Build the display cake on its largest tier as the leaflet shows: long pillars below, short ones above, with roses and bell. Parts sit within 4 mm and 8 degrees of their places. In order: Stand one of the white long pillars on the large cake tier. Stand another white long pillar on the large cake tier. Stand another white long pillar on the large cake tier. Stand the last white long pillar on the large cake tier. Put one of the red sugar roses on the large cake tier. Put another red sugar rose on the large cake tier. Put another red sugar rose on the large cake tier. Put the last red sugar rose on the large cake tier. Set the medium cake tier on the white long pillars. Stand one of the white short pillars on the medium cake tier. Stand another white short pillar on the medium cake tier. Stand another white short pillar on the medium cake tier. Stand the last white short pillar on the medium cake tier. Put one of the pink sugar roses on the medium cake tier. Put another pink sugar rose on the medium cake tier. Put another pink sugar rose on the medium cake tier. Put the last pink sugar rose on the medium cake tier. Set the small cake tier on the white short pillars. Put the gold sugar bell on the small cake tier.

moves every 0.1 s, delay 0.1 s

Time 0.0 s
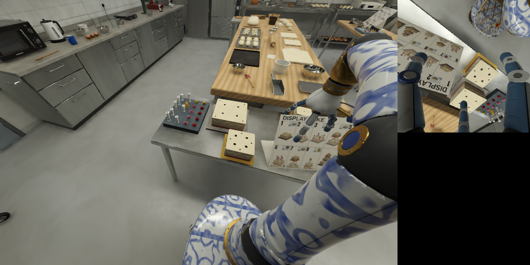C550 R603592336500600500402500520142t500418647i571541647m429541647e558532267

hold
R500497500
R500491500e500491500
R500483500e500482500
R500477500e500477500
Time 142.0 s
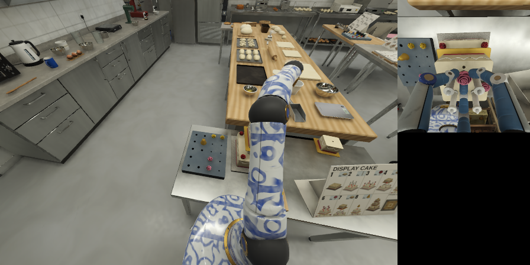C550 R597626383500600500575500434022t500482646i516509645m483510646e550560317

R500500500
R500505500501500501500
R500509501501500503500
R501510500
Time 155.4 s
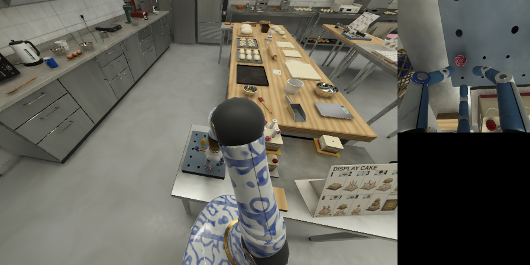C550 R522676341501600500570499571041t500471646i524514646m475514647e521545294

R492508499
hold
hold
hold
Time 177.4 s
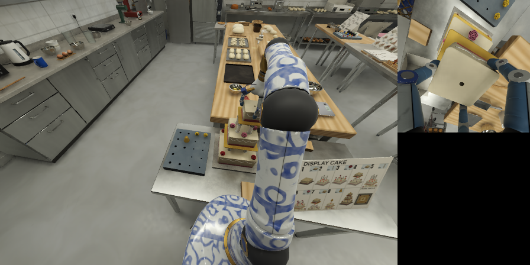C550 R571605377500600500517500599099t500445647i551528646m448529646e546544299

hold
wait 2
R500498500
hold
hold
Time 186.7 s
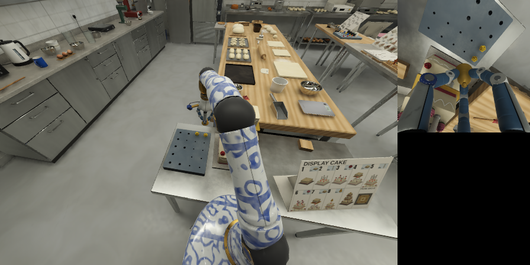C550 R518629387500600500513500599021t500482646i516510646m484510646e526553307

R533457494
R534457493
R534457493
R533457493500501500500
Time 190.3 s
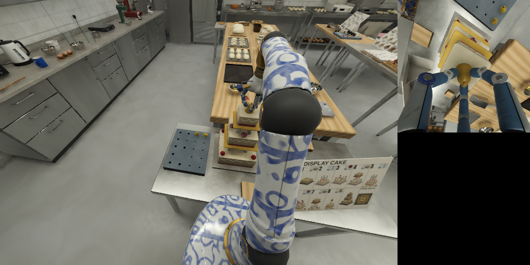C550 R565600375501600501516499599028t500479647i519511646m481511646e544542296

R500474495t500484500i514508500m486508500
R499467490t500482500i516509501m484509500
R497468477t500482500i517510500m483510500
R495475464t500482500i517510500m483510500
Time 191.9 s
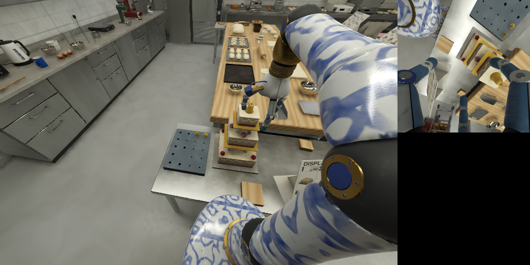C550 R560581341501600501516499599110t500437647i554531647m446531647e547530260

hold
hold
hold
hold
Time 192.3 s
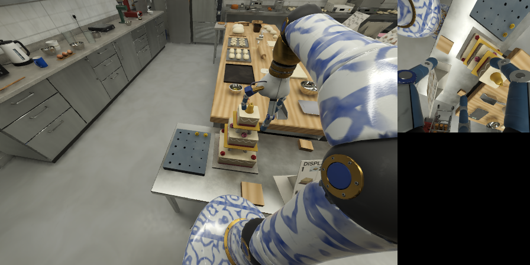C550 R560581341501600501516499599110t500437647i554531647m446531647e547530260

hold
hold
hold
hold
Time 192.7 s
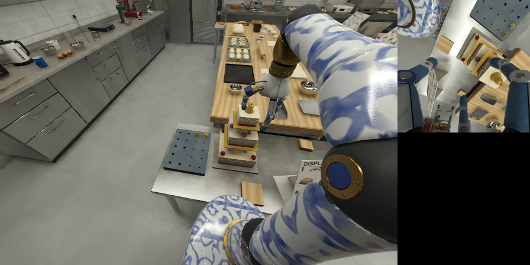C550 R560581341501600501516499599110t500437647i554531647m446531647e547530260

done
